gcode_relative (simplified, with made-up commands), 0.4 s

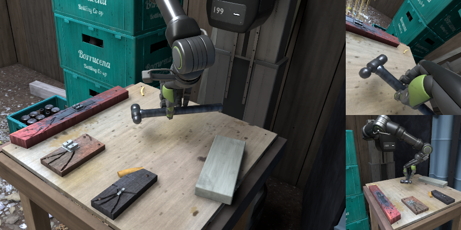R 403 12 70, 0 0 -100, -68 -73 0, 14, tips 16 33 113, 26 64 113, 6 63 114, -12 63 112, -28 59 99. Camera 979 399 464, -72 -47 -51, -58 82 7

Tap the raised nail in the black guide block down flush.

G91 G1 X0.4 Y2.2 Z46.9 A1.1 B-4.2 C-4.0 S0.0
